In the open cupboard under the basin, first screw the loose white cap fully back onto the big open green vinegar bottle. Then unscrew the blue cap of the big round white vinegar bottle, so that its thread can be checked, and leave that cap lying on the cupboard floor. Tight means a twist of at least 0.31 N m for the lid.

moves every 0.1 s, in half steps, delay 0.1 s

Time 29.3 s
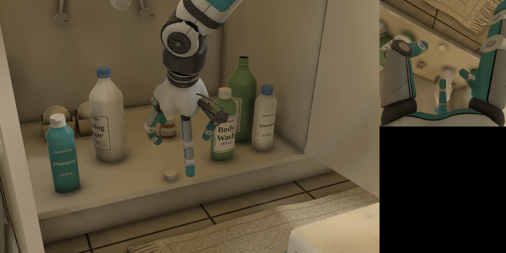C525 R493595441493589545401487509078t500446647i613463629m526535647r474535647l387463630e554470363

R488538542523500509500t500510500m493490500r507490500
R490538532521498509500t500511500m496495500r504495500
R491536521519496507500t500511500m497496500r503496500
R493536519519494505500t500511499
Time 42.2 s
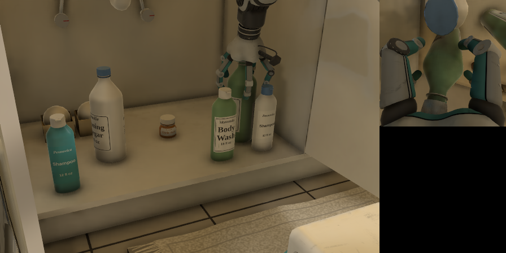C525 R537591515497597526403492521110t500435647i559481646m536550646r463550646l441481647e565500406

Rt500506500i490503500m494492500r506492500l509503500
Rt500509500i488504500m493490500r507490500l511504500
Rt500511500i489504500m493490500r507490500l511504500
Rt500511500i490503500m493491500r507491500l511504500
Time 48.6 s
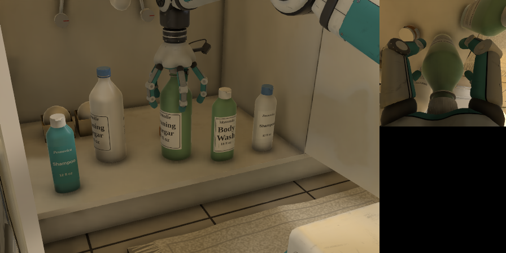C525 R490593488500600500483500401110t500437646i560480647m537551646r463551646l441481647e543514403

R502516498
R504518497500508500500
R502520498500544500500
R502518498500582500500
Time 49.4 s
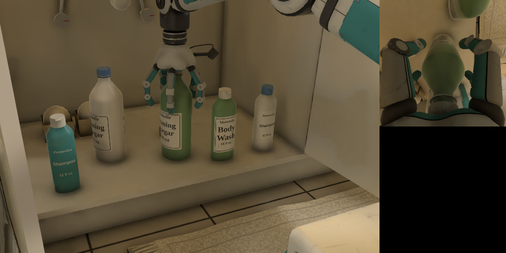C525 R490594488500600500413500450110t500437646i560480647m537551646r463551646l441481647e543513403

R502518498500606500500
R502518498500606500500
R501518496500604500500
R501518496500604500500
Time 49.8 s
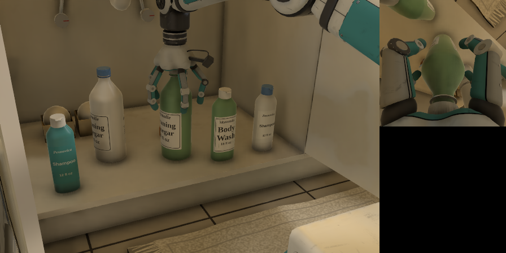C525 R490594488500600500403500526110t500437646i560480647m537551646r463551646l441481647e543513403

R501518496500604500500
R501518496500606500500
R499516496500606500500
R500516498500604500500
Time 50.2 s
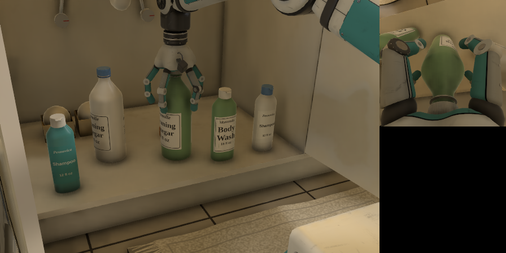C525 R490594488499600500450500586110t500437646i560480647m537551646r463551646l441481647e543513403

R502516498500604498500
R501516496500604498500
R499516496500604498500
R499516496500606500500
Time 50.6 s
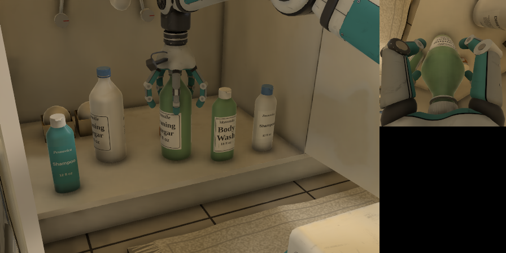C525 R490594488500600500515500599110t500437646i560480647m537551646r463551646l441481647e543513403

R499516496500596500500
R501516496500558498500
hold
hold
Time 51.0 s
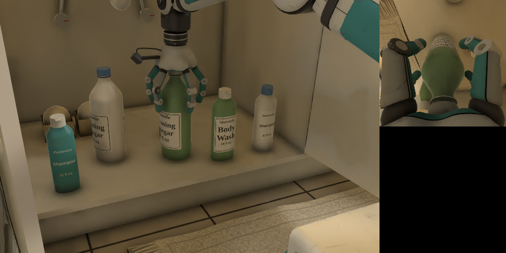C525 R490595488499600500564500577110t500437646i560480647m537551646r463551646l441481647e543513403

hold
R499526496
R501538496
R501546494
R501552492
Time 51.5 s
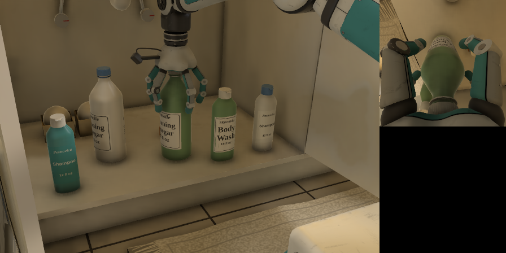C525 R490595488499600501564500577110t500437646i560480647m537551646r463551646l441481647e544512403

R503556492
R503560492
R503560490
R503562490
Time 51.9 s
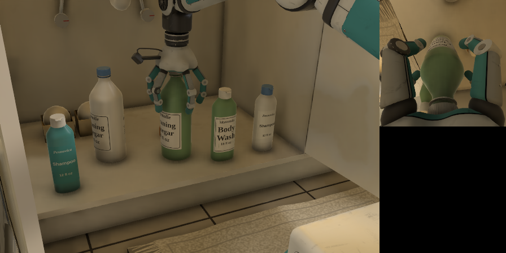C525 R490595488498600502564500577110t500437646i560480647m537551646r463551646l441481647e544512403

hold
R503564490495508495500
R503564490495536495500
R503564490495566495500
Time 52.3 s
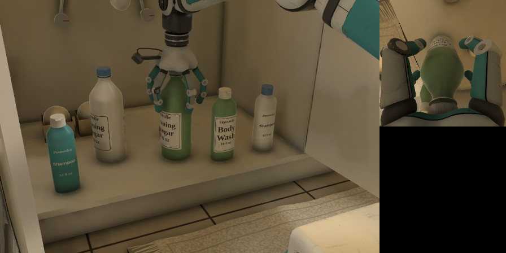C525 R490595488498600502568500573110t500437646i560480647m537551646r463551646l441481647e544512403

R503564490495582495500
R503564492495586497500
R503564492495584497500
R503564492495584495500
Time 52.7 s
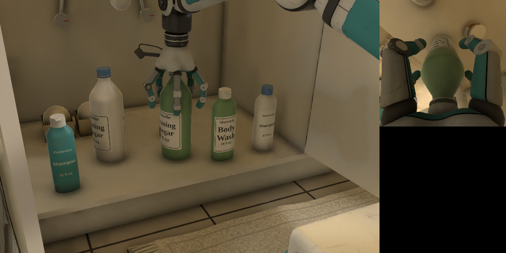C525 R490595488498600502597502523110t500437646i560480647m537551646r463551646l441481647e544512403

R503562492493586495500
R505562491494580497500
R507562491495552497500
hold
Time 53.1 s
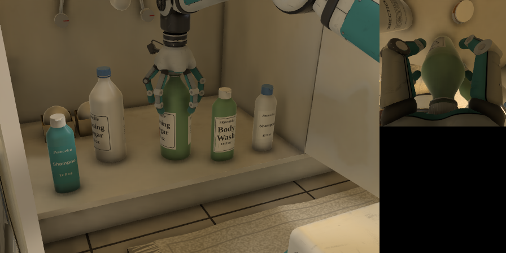C525 R490595488499600502594501465110t500437646i560480647m537551646r463551646l441481647e543513403

hold
hold
R503546494
R503530494
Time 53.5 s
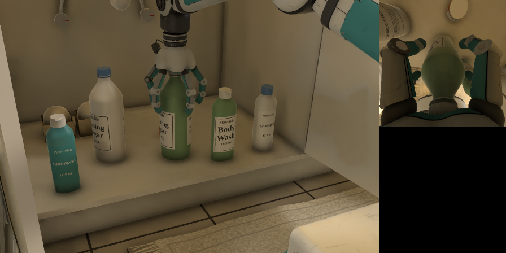C525 R490595488500600501593501464110t500437646i560480647m537551646r463551646l441481647e543513403

R501516496
R500502498
R500496500
R500494500502504502500
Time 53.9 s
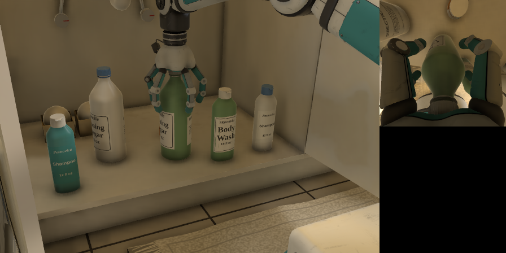C525 R490594488500600500593500463110t500437646i560480647m537551646r463551646l441481647e543514403

R500492502513502508500
R500494502525500517500
R502494498529500520500
R503494494527502516500
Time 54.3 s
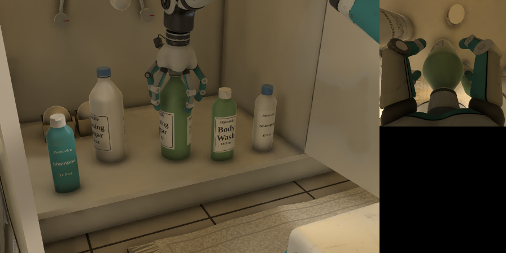C525 R490592488489598518592517464110t500437646i560480647m537551646r463551646l441481647e547500397

R503496495516500510500
R502500498
hold
hold
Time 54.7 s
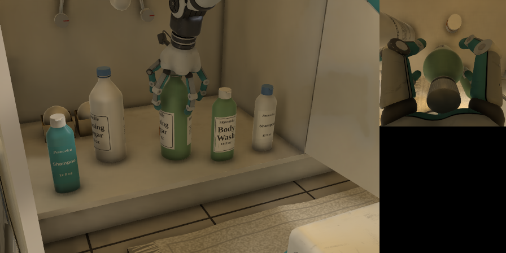C525 R490592488487597522591521465110t500437646i560480647m537551646r463551646l441481647e549495394

Rt500502500i498501500m499498500r501498500l502500500
Rt500506500i495502500m497495500r503495500l505501500
Rt500509500i492503500m495493500r505493500l508503500
Rt500511500i490503500m493491500r506491500l510503500
Rt500511500i489504500m493491500r507491500l511504500
Rt500511500i489504500m493490500r507490500l511504500
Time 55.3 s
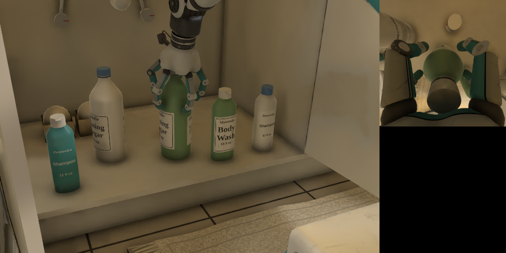C525 R490592488487597522591520465091t500447647i552483647m532543646r468544646l449483647e549495394

Rt500503500i495502500m497496500r503496500l505502500
Rt500509498i486504497m491488497r509488497l514504497
Rt500518494i475508491m483477491r517477491l525508491
Rt500523492i469510488m479472487r521472487l531510488
hold
Rt500521493i471510489m480474488
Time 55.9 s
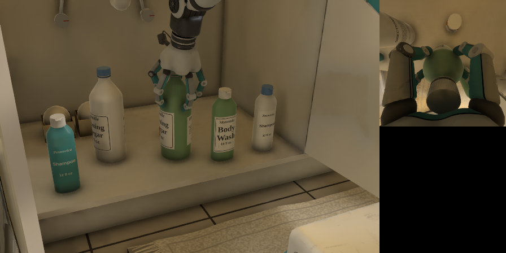C525 R490592488487597521591520465079t500454646i544486646m528538646r471539646l456486646e549495394

Ri472510490r520474489l529509489
Rm480475489
Rt500520494
R500500500
R505496507
R512490516
R527490535502506502500i473509490r520475489l528508489
R537488549502512502500
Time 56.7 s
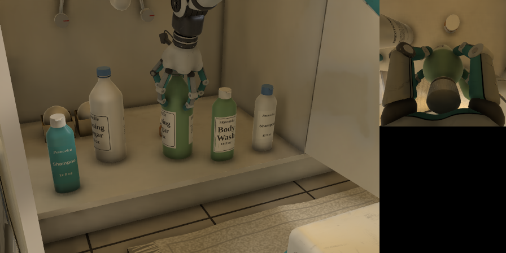C525 R493592492487597522591520463079t500454646i544486646m528538646r471539646l456486646e550496396

R542488557500518500500
R540492557500520500500
R540488557502518500500
R538488557502516500500
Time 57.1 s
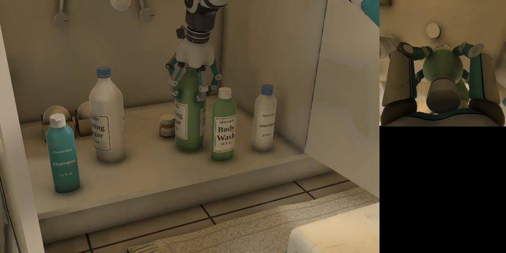C525 R502591504490597523585520451079t500454646i544486646m528538646r471539646l456486646e552503402

R544490552502516500500
R551496543500516500500
R559492532502516502500
R564494521502518500500
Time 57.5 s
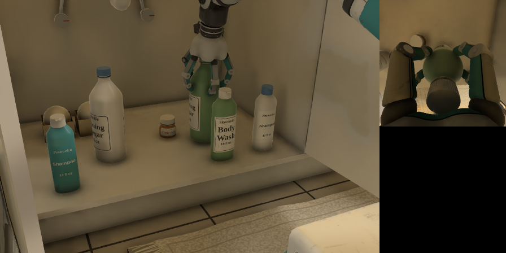C525 R513591514493597524578521441079t500454646i544486646m528538646r471539646l456486646e556507407

R568494513500522500500
R570496508500522500500
R569496502500520500500
R564496497500514500500
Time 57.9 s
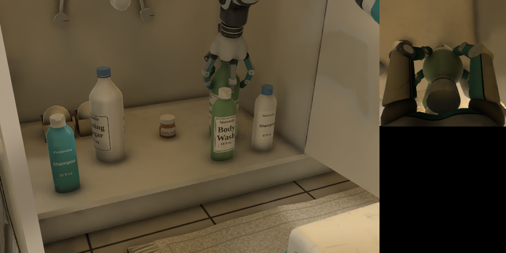C525 R530591516497597525567521429079t500454646i544486646m528538646r471539646l456486646e562504407

R548502493500508500500t500519494i474509491m480476489r521476489l528508490
R528502496
R510502499
hold
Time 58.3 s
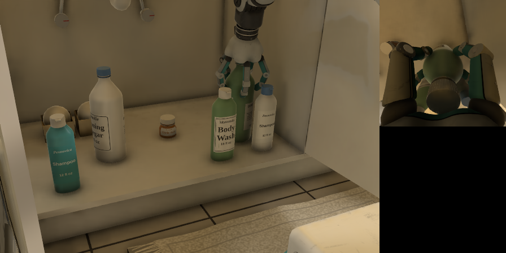C525 R536592515497597525565521427079t500454646i544486646m528538646r471539646l456486646e565501406

hold
R500502500t500515496i480507494m485481493r516481493l522507493
Rt500505499i493503499m495493499r506493499l508502499
Rt500499500i501500500m500500501r500500501l500500501
Rm500501500r500501500l499500500
Rm500501500
Rt500499500i500500499r500500499l500500499
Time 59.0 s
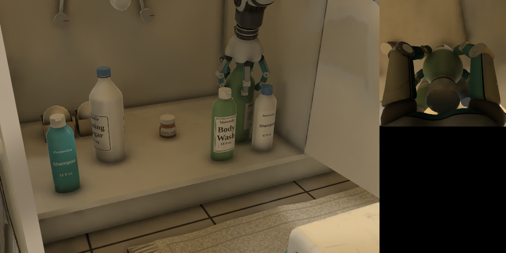C525 R536592515498597525565521427084t500451646i546485646m529540647r470541646l454485646e565501406

Rt500497500i502499500m501502500r499502500l498499500
Rt500493500i508498500m504505500r496506500l493497500
Rt500489500i511496500m506509499r494509500l488496500
Rt500488501i512496501m507510500r494510500l488496500
Rt500489500i511496500m506509500r494509500l489496500
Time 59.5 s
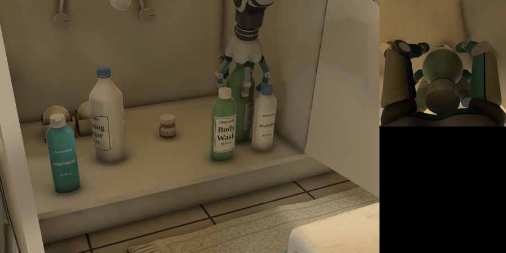C525 R536592515498597525565521427102t500441646i555482646m534548646r465548646l444482647e565501406

Rr497505500l494498500
Rt500497500i504499500
Rm501501500
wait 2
R507488491506498501500
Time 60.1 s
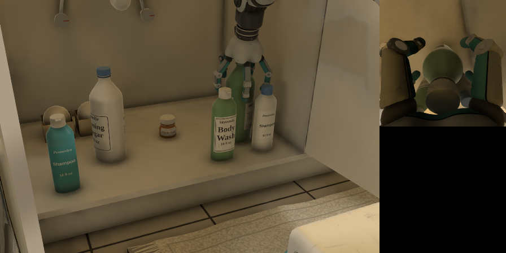C525 R536592515498597525565521427115t500435647i563480647m538553647r462553647l438480647e565501406

R512476482514496502500
R510468482523496503500
R506470483527496504500
R504468483527494506500
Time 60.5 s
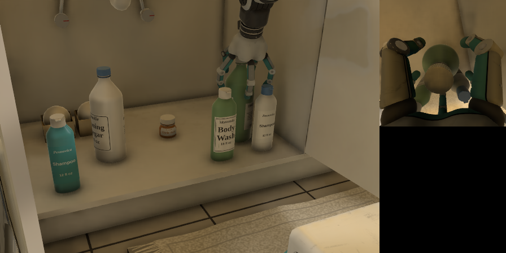C525 R537586512495592540567533433115t500435647i563480647m538553647r462553647l438480647e567489397

R503464481527494506500
R502452471525492505500
R500440458521492503500
R496436446514492502500
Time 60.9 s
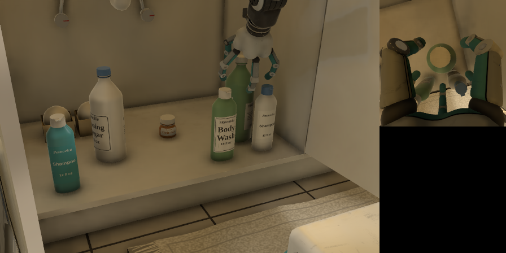C525 R537577508490583554569545444115t500435647i563480647m538553647r462553647l438480647e571477385

R487440439508492501500t500499500i501500500m501501500r499501500l498499500
R469458440504488501500t500497500i502499500m502502500r498502500l497499500
R450480444502482500500t500499500i501500500m501501500r499501500l498499500
R432496451500480498500t500496500i504499500m503503500r498503500l496499500
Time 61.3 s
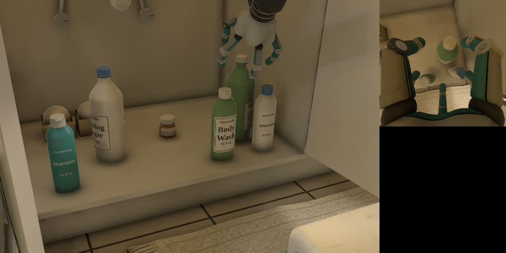C525 R530566494483579559574549454118t500433647i564479647m539554647r461554647l436479647e572469372

R425504454497480496500t500499500i501499500m501501500r499501500l499500500
R421508457496480499500t500496500i504498500m503504500r498504500l496499500
R421508459496480499500t500499500i501500500m500501500r500501500l499500500
R420508461496480499500t500496500i504499500m502503500r498503500l496499500
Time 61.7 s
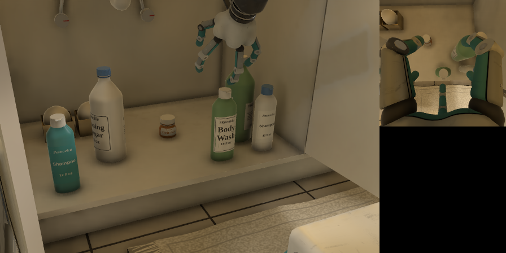C525 R513567484477581554581547465124t500430647i566478647m541557647r459557647l434478647e568469370

R420510463496480499500t500499500i501500500m500501500r499500500l499500500
R420512465496482499500t500496500i504499500m502503500r497503500l496499500
R420516465498484500500t500499500i501500500m501501500r499501500l499500500
R419518467498484500500t500496500i504499500m503503500r498504500l496498500
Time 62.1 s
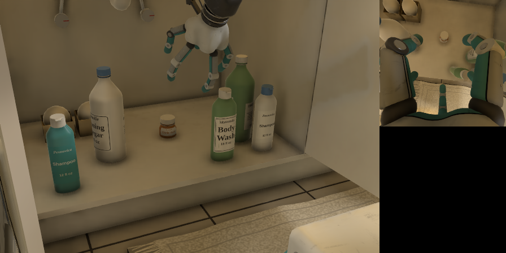C525 R497569478472582549585545474129t500427647i569478647m542558647r458558647l431478647e562471371

R419522471498486500500t500494500i506498500m504505500r496506500l494498500
R419526473496486501500t500493500i507497500m504506500r496506500l493497500
R420528475496488499500
R421532481494490497500
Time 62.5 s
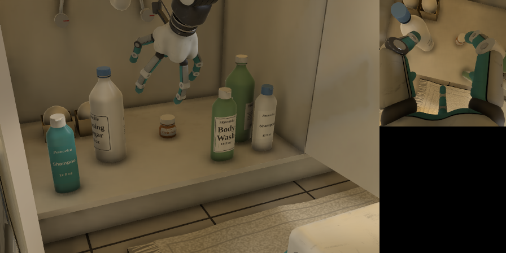C525 R476574471467584543588543483143t500420647i575475647m546564647r454564647l425475647e554475374

R421540487491490495500r499501500
R425548500489490491500
R433550511488492490500
R452540517493494493500
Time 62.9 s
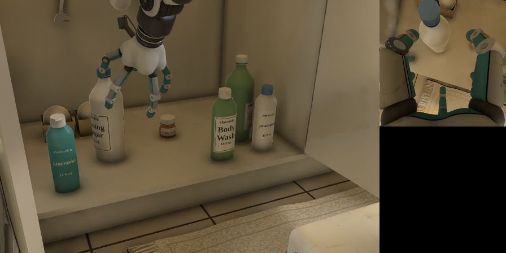C525 R462583471469589535592537485144t500420647i576475647m547564647r453565647l424475647e542487382

R469528512495496497500
R483516508
R491508505500498500500
hold
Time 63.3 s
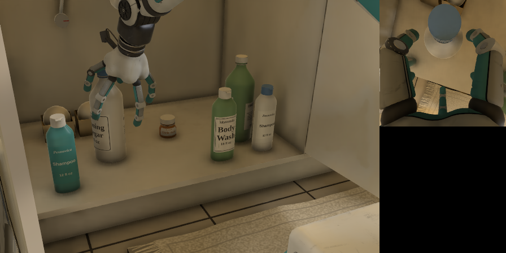C525 R455589473471591531593534487145t500420647i576475647m547564647r453565647l424475647e538494385

hold
hold
hold
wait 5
R497496506498500498500t500502500r500499500
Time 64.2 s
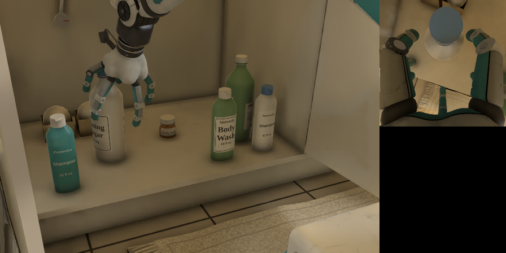C525 R455589473471591531593534487145t500420647i576475647m547564647r453565647l424475647e538494385

R492490515497502496500t500504500i496501500m498497500r502497500l503501500
R488486526495502495500t500505500
R483486535493502495500t500504500i496501500r503497500l503501500
R477492538493502493500i497502500m498497500r503497500l503501500
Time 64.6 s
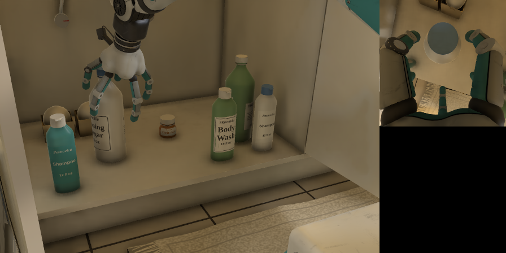C525 R453586477474592528594531485138t500424647i573476647m545562647r454563647l426476647e535501389

R474502534493500493500t500502500i496502500r503497500l503501500
R475518524495498495500t500502500m498497500r502496500l503501500
R478528515495498497500t500504500i495501500m497496500r503495500l505502500
R483528506t500506500i493502500m496494500r504493500l507503500
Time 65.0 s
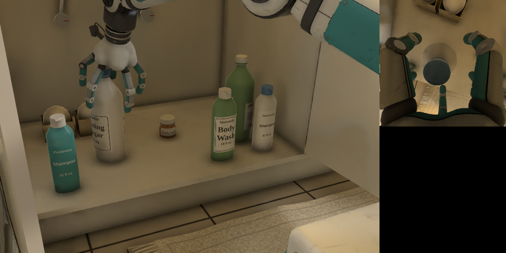C525 R448588484479595524595525484131t500427647i569478647m543559647r457559647l430477647e529519395

R488522504t500509500i496501500m494492500r503496500l509503500
R494510501t500508500i496501500m498497500r503496500l504501500
Ri496501500m498497500r503497500l504501500
Rt500499500m499498500l503501500
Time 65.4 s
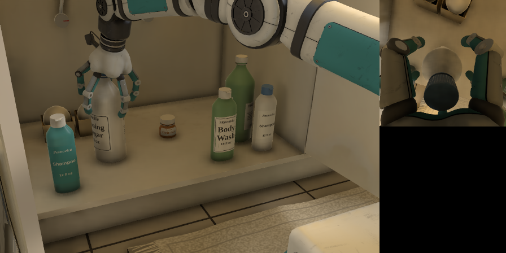C525 R446592484479595523596525484115t500436647i564479647m539553647r461553647l437479647e528523396

Rt500499500i497501500
Rt500497500i499500500m500500499l500500499
Rt500504500i492503500m495494500r505493500l507502500
Rt500502500i498501500m499498500r501498500l502501500
Rt500505500i495502500m497496500r503496500l505502500
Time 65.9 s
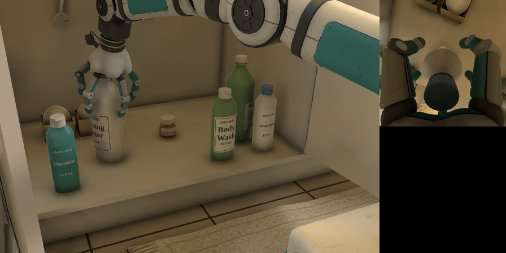C525 R446592485479595523595525484106t500437647i557481647m535549647r465548647l443481647e528523396

Rt500507500i495502500m497496500r503495500l506502500
Rt500510500i492503500m495493500r505492500l509503500
Rt500510500i490503500m493491500r506491500l510503500
Rt500510500i489504500m493490500r507491500l511504500
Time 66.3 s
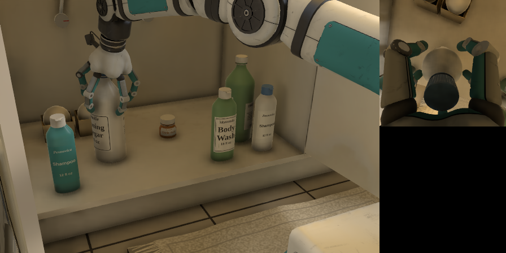C525 R446592485479595523595525484093t500445647i552483647m532544647r468543647l449483647e528523396

Rt500511500i495502500m496495500r503496500l505502500
Rt500505500i495502500m497496500r500501500l500500499
Rt500504498i492502498m496494498r505493498l508502498
Rt500513496i479506494m488483494r513481494l521507494
Rt500522493i469510488m481474488r520471488l532511489
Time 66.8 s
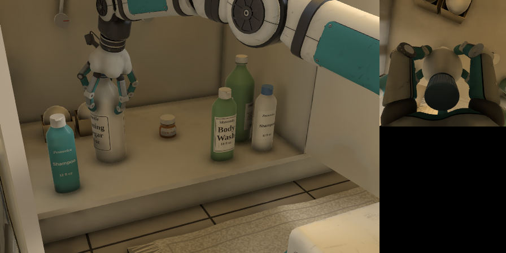C525 R446592484479595523596525484078t500453646i544485646m526537646r472539646l454485646e528523396

Rt500525492i466511486m480472487r522470486l535512487
Rl534512487
Rt500524492i468512487r520471487l533512487
Rt500523493m481474488r520472488l532512488
Ri469511488r519472488l531512488
hold
R505496495
R512492488t500522494m482475489l531512489
R525492474
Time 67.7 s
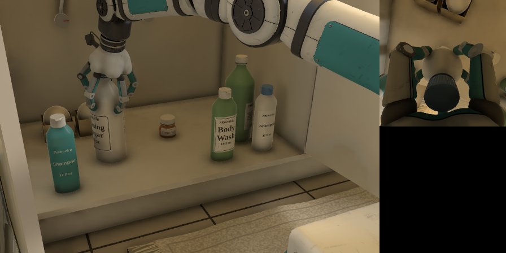C525 R447592484479595523596525484078t500453646i544485646m526537646r472539646l455485646e529519395

R535492463i470511489r518472489l530511489
R540492456
R542492454t500521493i471511489m483475489r517473489
R542494454t500520494l529511490
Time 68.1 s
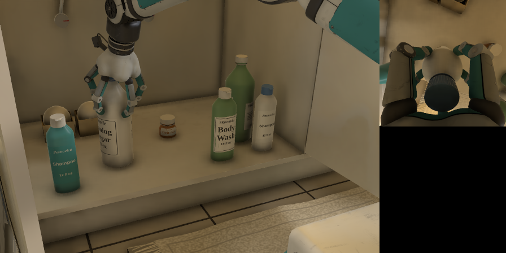C525 R455592474479595523595525484078t500454646i544486646m526537646r472539647l454485646e535501389

R540496456i472510490l528511490
R530498468m484475490l529511490
R520500481
R509500493
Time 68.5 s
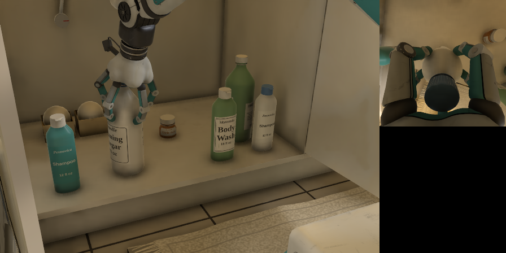C525 R461592467479595523595525484078t500454646i544486646m526537646r472539646l454485646e539492384

hold
hold
R502500498t500511497i484506496m491486496r510485496l516507496
Rt500501500i498501500m499499500r501498500l502501500
Rt500499500i501500500m500501500r500501500l499500500
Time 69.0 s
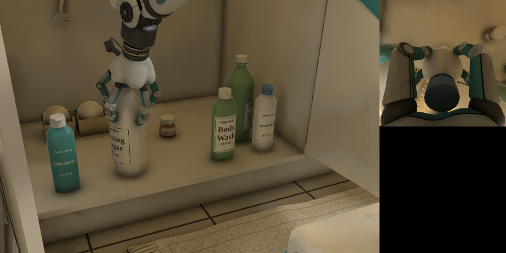C525 R462592467479595523595525484082t500451647i546485647m528539647r471541647l453484647e539492384

Rr499500500
Rt500500499m500501500r499500500
Rt500499500i500500499r499500500l499500500
Rt500496500i503499500m502503500r497503500l496499500
Rt500492500i508497500m506507500r495507500l492498500
Rt500487500i512496500m507509500r494509500l490497500
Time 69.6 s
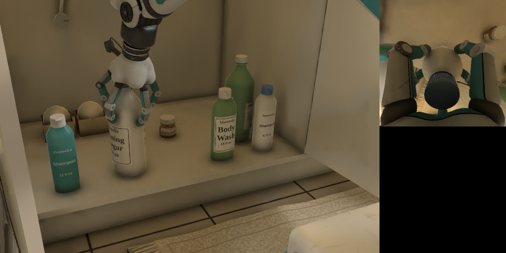C525 R462592467479595523595525484089t500447646i550484647m529541647r468543647l449483647e539492384

Rt500491500i510497500m507508500
Ri505499500m504505500r498503500
Rt500499500
Rt500501500
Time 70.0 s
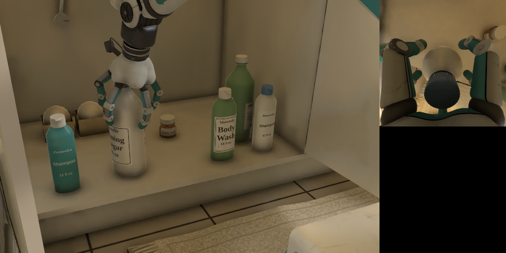C525 R462592467479595523595525484106t500439646i559481647m536549647r464549647l442481647e539492384

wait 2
R499500504495500497500t500498500i501499500m501502500r499502500l498499500
R497500508491500491500
R497504506486500486500
R497506505484500484500i501500500m501501500l499500500
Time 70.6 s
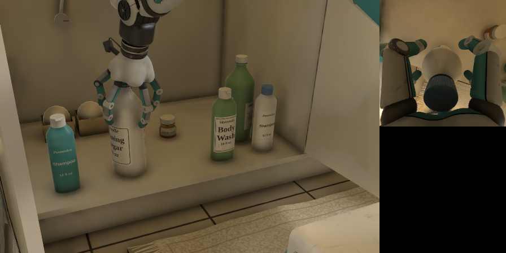C525 R461592468483597518596520483109t500437646i559481647m536550647r464551647l441480647e536497387

R498506502484500484500
R500504500484500484500
R500504500484500484500
R500504498486500486500
